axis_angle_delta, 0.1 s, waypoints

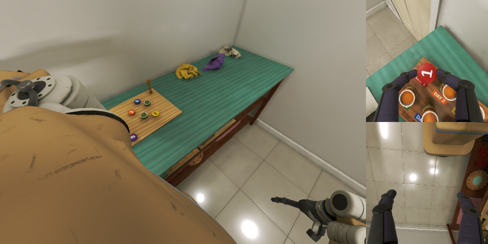R 407 -199 -23, 0 0 -100, 0 100 0, 126, tips 0 -74 146, 0 74 147. L -386 751 106, -37 30 -88, 62 79 0, 37, tips 0 26 146, 0 -27 146. Base. Head 48 51. Camera 66 60 597, 42 47 -78, 74 -67 0

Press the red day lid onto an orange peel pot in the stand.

right position: 0.1 0.0 0.0; rotation: 0.79 -0.07 0.62 0.1
left position: 0.0 0.0 0.0; gripper: 2.2; thumb: 0.0 -0.7 -0.2; index: 0.0 1.1 -0.3
base: 0.0 0.0 0.0
head: -0.1 0.0
